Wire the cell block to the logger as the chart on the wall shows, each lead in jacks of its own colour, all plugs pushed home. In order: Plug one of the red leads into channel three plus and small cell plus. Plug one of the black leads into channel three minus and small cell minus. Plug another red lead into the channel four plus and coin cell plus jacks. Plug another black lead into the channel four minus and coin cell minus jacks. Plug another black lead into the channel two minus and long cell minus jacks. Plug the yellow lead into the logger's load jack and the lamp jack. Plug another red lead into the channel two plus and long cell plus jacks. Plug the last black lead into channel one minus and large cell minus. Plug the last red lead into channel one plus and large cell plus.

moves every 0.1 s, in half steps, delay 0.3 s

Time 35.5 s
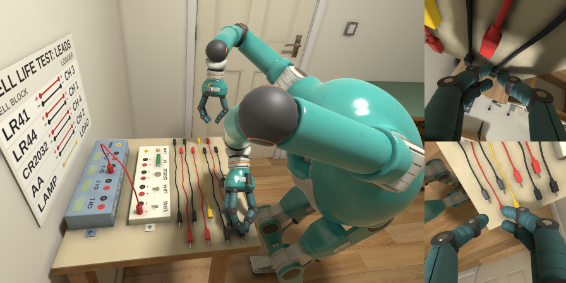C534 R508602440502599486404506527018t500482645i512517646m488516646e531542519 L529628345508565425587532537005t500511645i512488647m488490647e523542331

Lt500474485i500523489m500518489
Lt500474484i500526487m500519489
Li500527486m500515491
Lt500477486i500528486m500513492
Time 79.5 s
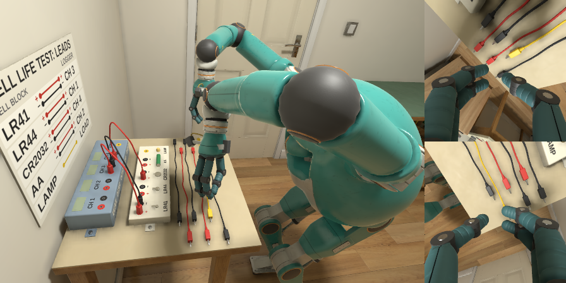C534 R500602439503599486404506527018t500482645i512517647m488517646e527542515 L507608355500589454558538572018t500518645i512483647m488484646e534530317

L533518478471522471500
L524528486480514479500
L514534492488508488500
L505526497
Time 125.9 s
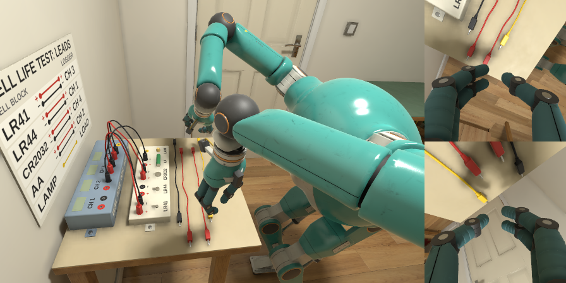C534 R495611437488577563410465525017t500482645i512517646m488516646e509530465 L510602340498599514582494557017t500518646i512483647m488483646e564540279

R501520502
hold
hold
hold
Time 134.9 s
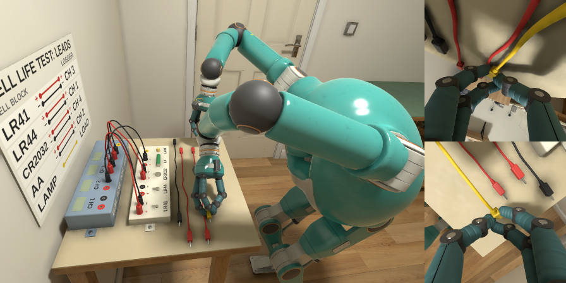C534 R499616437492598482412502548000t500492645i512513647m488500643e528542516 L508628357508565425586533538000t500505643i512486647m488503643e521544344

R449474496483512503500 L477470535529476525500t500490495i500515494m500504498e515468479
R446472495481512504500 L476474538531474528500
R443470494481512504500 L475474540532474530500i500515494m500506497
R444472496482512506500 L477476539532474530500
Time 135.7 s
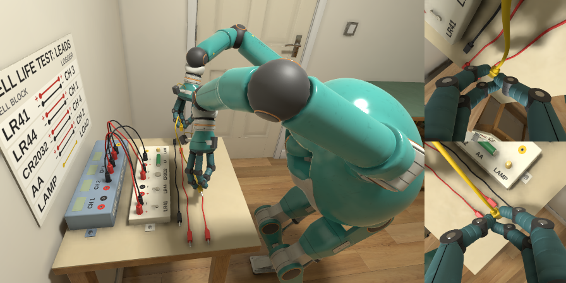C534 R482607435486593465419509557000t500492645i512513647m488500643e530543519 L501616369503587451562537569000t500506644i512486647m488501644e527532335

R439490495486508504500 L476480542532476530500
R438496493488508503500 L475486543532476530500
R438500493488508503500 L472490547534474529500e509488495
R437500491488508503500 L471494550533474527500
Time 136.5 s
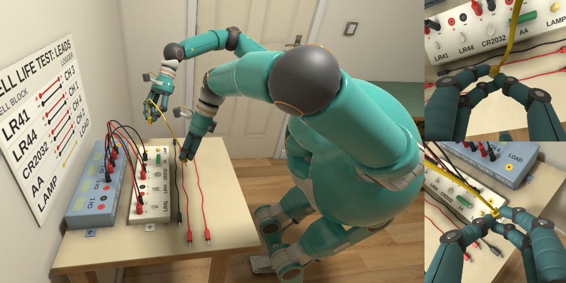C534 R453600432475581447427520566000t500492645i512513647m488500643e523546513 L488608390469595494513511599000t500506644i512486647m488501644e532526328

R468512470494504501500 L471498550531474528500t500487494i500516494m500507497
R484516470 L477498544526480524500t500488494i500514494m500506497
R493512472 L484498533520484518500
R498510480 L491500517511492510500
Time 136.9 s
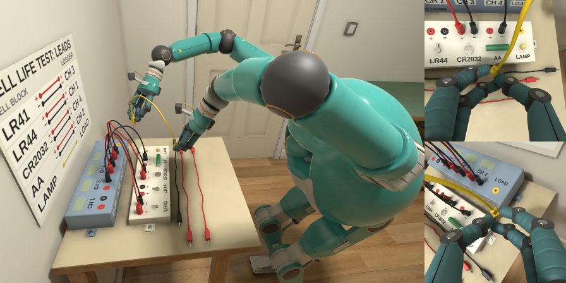C534 R440600429470575442430525567000t500492645i512513647m488500643e517548508 L481607402448585507494488599000t500507644i512486647m488501644e530529331

L496500505505498504500
hold
hold
R492502486
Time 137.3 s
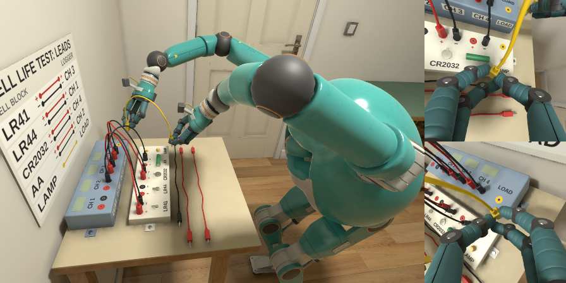C534 R438603423470575441431525568000t500492645i512513647m488500643e514550504 L478607409436576512485473595000t500507644i512486647m488501644e527531335

R482506474500502500500
R475510466501502497500
R474510464501502497500
R481512472
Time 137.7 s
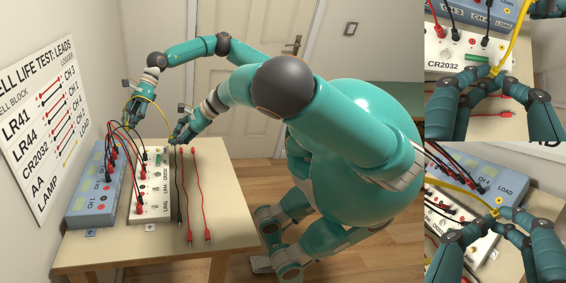C534 R437603422469575441431525568000t500492645i512513647m488500643e513550503 L477607410436575513485471595000t500507644i512486647m488501644e527531335

R491516485
R497518495500500500500
R499516498
R499516498
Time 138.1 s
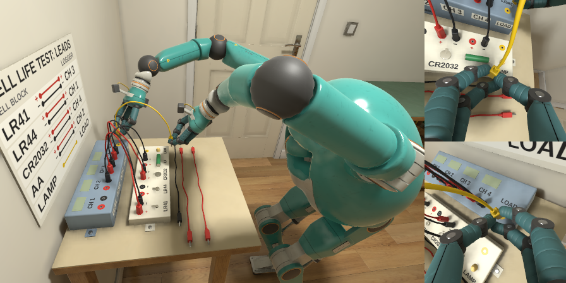C534 R432606415470575442432526569000t500492645i512513647m488500643e508552495 L477607409436576513485471595000t500507644i512486647m488501644e527531335

R500516500
R501512502
Rt500513494i500479490m500495497
R500508500t500516492i500477489m500492496
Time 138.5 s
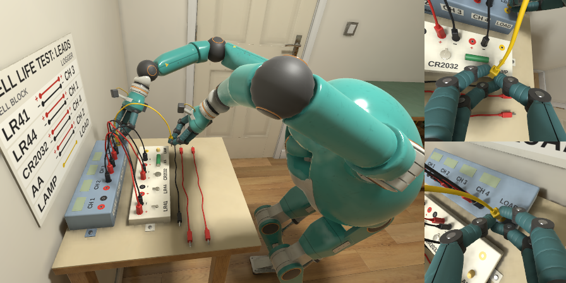C534 R432609414470575441432526569000t500492645i512513647m488500643e507553494 L477607410436576513485471595000t500507644i512486647m488501644e527531335

Rt500519490i500475487m500490495
Rt500522487i500473485m500489493
Rt500525485i500471483m500488492
Rt500526484i500470483m500487492
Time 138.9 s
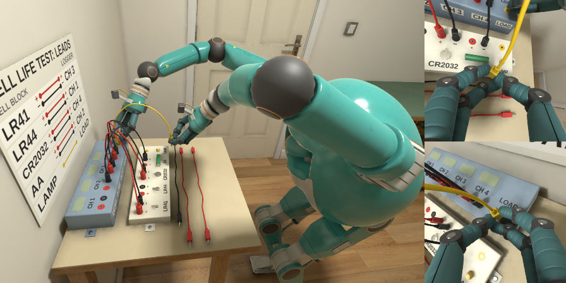C534 R432610414470575441432526569000t500492645i512512647m488499643e507554494 L477607410436575513485471595000t500507644i512486647m488501644e527531335

R500510500i500469483
R500516500e496498493
R500522500
R500526500
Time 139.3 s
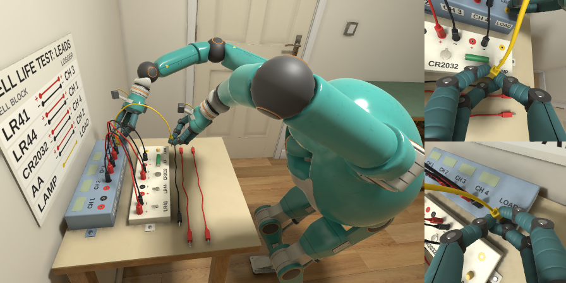C534 R432610414470575441432526569000t500493644i512512646m488497641e507554494 L477607410436575513485471595000t500507644i512486647m488501644e527531335

R501530502
R501532502
hold
hold
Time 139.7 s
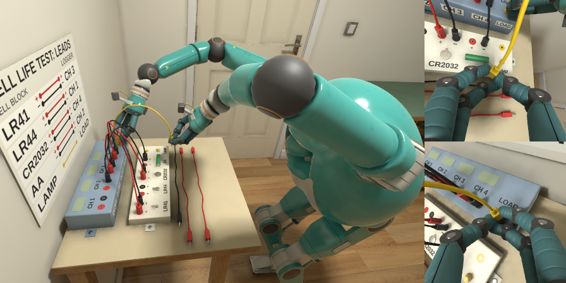C534 R432612414469574441432526569000t500493644i512512646m488496641e507554494 L477607410436575513485471595000t500507644i512486647m488501644e527531335

R500516500t500520489i500474487m500490494
R500508500t500508496i500490496m500496498
R500502500t500499500i500501500m500501500
R502498499t500498500i500502500m500502500
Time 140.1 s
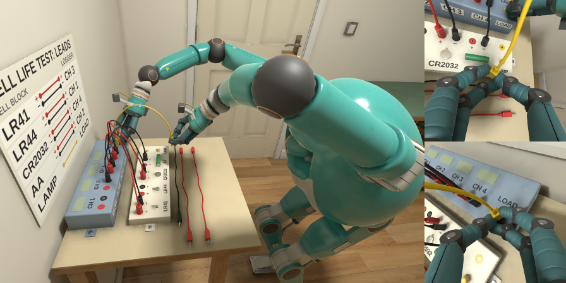C534 R432613414469574441432526569000t500493644i512512646m488496641e507554494 L478607410436575513485471595000t500507644i512486647m488501644e527531335

R502498499t500498500i500503500m500503500
R500496500t500497500i500503500m500504500 L497500502498500501500
R503488505t500495500i500503499m500511502 L482506517492500502500
R505476513t500495501m500513504 L467514534489500504500
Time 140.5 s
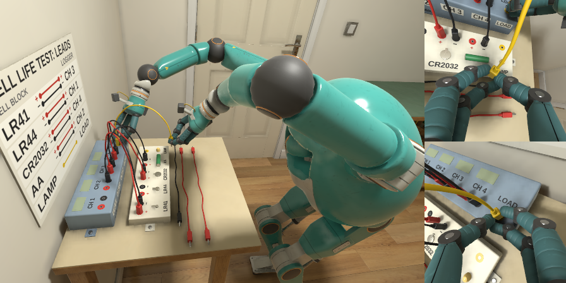C534 R432612414470575441432526569000t500491644i512515647m488498642e507554494 L477607410436576513485471595000t500507644i512486647m488501644e527531335

R510460524t500496501i500501500m500511504 L456522536490500506500
R515446533t500496501m500509503 L454528525493500504500t500486492i500515494m500507496
R524446551502500499500i500499500 L466522513t500488494i500514495m500506497
R534454573503498498500t500497500m500504501 L480516505
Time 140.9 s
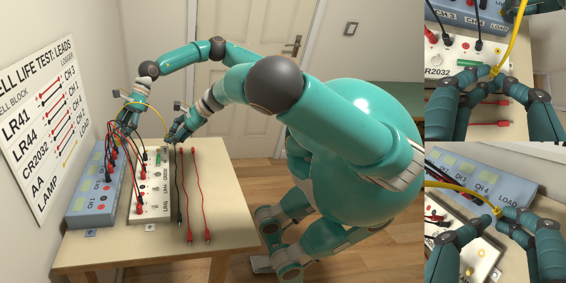C534 R433609416470575442432526569011t500486645i512518646m488509644e508553495 L472609414434575508486477596000t500507644i512486647m488501644e526533341

R547472583510488497500
R560490585519480496500t500499500i500499500e543486549
R568498583525474495500e544484543 L500500500
R573500580529470494500
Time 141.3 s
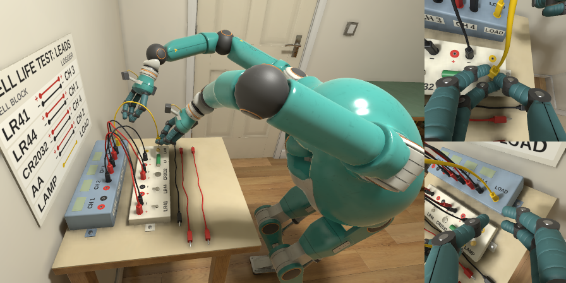C534 R439598429471577443431525568018t500482645i512518646m488516647e515548505 L465613417433574507486478597000t500506644i512486647m488501644e523538347

R570506575531468493500
R564510569533466492500
R560514565535464493500
R557516561535464493500
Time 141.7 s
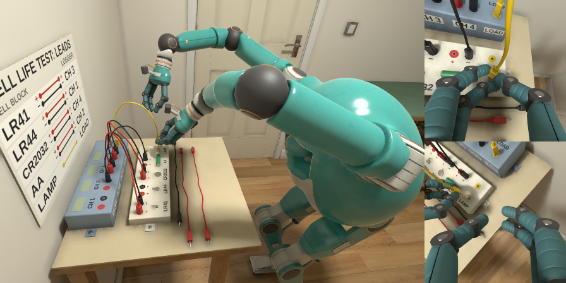C534 R453597445482586452421517559018t500482645i512517646m488516647e525545515 L465613417433574507486478597000t500506644i512486647m488501644e523538347

R555516558534466491500
R549514550531470493500
R526508529519482496500
hold
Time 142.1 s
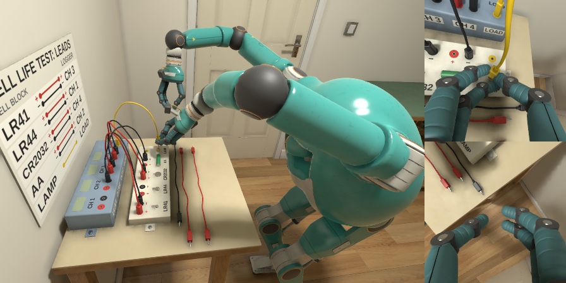C534 R468601462497597475407507537018t500482645i512517646m488516647e530545520 L465613417433574507486478597000t500506644i512486647m488501644e523538347

R500502500
hold
L498500501
L487504501
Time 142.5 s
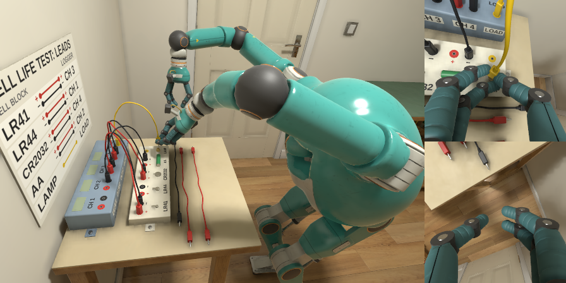C534 R473602468502599486404505527018t500482645i512517646m488516647e532545521 L465613417433574507486478597000t500506644i512486647m488501644e523538347

L470506501499500498500e497508511
Re501494497 L458510500
L453510500
L465514500
L482516501
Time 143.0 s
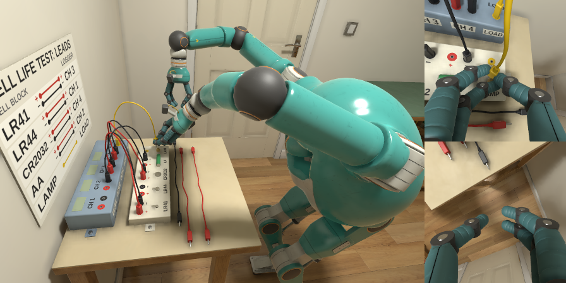C534 R473603468502599486404506527018t500482645i512517646m488516647e532545521 L462614417434574507486479597000t500506644i512486647m488501644e523540348

L493518500498500501500
L497516499
L500516500
L500516500
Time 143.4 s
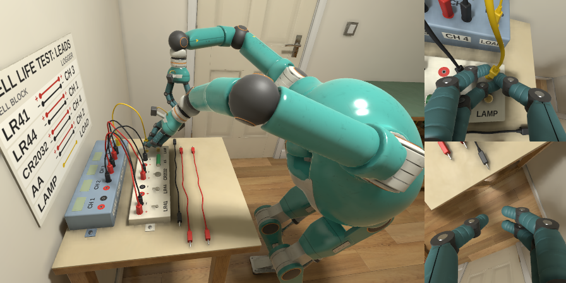C534 R473602468502599486404506527018t500482645i512517646m488516647e532544521 L455617417434575507486479597000t500506644i512486647m488501644e521544350

L500514500t500486493i500515494m500507496
L500512500t500483491i500518493m500510495
L500508500t500480488i500520491m500512493
Lt500478486i500523490m500514492
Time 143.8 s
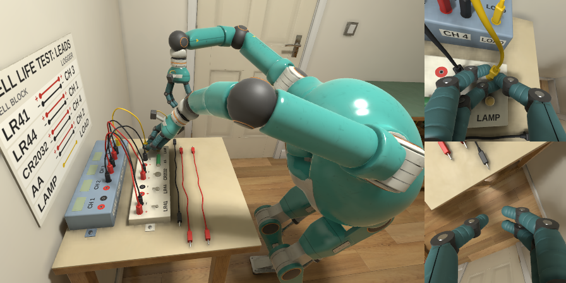C534 R473602468502599486404506527018t500482645i512517646m488516647e532544521 L454620417433574506486479597000t500506644i512486647m488501644e521546351

Lt500476484i500525488m500516490
L500506500t500474482i500528487m500518489
Li500528486m500517489
L500512500
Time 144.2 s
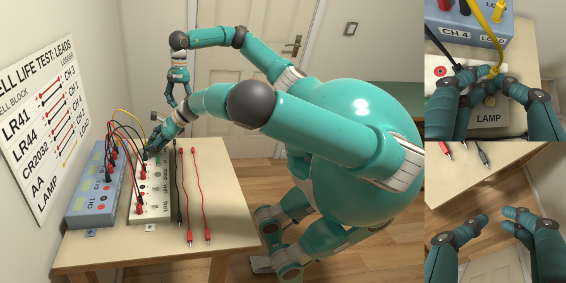C534 R473602468502599486404506527018t500482645i512517646m488516647e532544521 L454621417433574506486479597000t500506643i512486647m488502644e520546351

L500518500t500475483
L502526499
L502532499
L502534499
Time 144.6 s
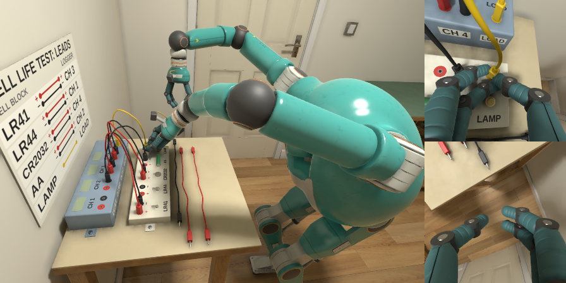C534 R473602468502599486404506527018t500482645i512517646m488516647e532544521 L454621417433574506486479597000t500505642i512486647m488504643e520546351

L502528499
L502528499
hold
hold
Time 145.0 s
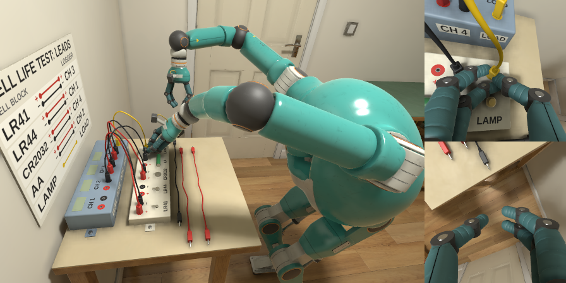C534 R474602468502599486404505527018t500482645i512517646m488516647e532544521 L454623417432573506486479597000t500504642i512486647m488504643e520548351

L502520499t500487493i500515494m500508495
L502510499t500500501i500501500m500501500
L502504499t500501500i500499500m500499500
L500500500t500502500i500497500m500498500
L500498500t500502499i500497500m500497500
L502496499t500504500i500496499m500490501
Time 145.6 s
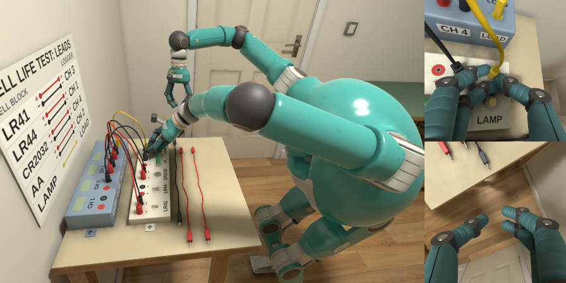C534 R473602468502599486404506527018t500482645i512517646m488516647e532544521 L454622417433574506486479597000t500507643i512485648m488503643e520548351

L506486499t500506501i500498499m500486502
R501500495 L513476499t500506502i500501499m500487503e509474495
R506500471 L524460497t500505502i500503500m500491502
R510500443 L534448494499502498500t500505502i500502500m500493502
